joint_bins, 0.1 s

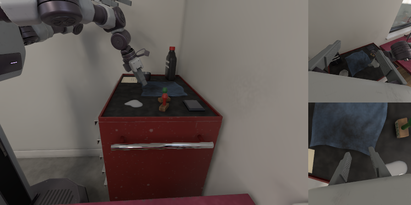R joints 103 -13 -101 61 -66 -3 -40, 627 162 1018, 41 19 -89, 43 -90 0, 50. L joints 114 76 -55 114 -70 7 -81, 525 327 1385, 86 -42 -29, -49 -83 -26, 104. Torso joints 736. Camera 621 -544 1227, 9 91 -41, 100 -8 4

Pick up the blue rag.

125 125 125 121 131 129 124 122 128 128 128 128 128 128 128 255 128
